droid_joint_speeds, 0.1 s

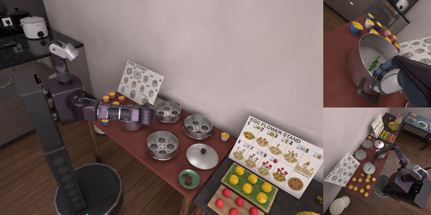R joints 87 39 -118 98 117 -33 -57, 437 -56 78, 0 -1 -100, -7 100 -1, 4, tips 13 33 105, 20 50 106, 5 50 106, -8 34 56, -17 33 50. Torso joints 645. Base. Camera -71 -1013 1044, 47 64 -61, 83 -56 4

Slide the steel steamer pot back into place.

[0.01, 0.02, -0.04, -0.01, 0.06, 0.02, -0.08, 1.00, 0.000, 0.033, -0.016, -0.004, -0.026, -0.009, 0.000, -0.029, -0.009, -0.007, -0.001, -0.011, -0.001, 0.000, -0.010, 0.011, 0.000, 0.000, 0.00]
